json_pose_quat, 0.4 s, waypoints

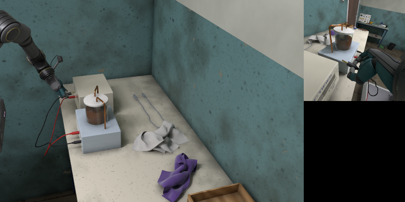R 435 155 130, 56 -3 -83, -6 -100 0, 2, tips 15 28 90, 16 48 92, 5 38 53. Base. Camera 374 -1133 836, 28 82 -50, 95 -31 4
{"arm": {"position": [0.435, 0.155, 0.130], "rotation": [0.008, 0.956, -0.027, 0.293], "gripper": 0.002, "thumb": [0.015, 0.028, 0.090], "index": [0.016, 0.048, 0.092], "middle": [0.005, 0.038, 0.053]}, "base": [0.000, 0.000, 0.000]}

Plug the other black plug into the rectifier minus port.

{"arm": {"position": [0.420, 0.211, 0.072], "rotation": [-0.002, 0.960, 0.000, 0.281], "gripper": 0.000, "thumb": [0.016, 0.032, 0.089], "index": [0.016, 0.044, 0.090], "middle": [0.005, 0.037, 0.053]}}
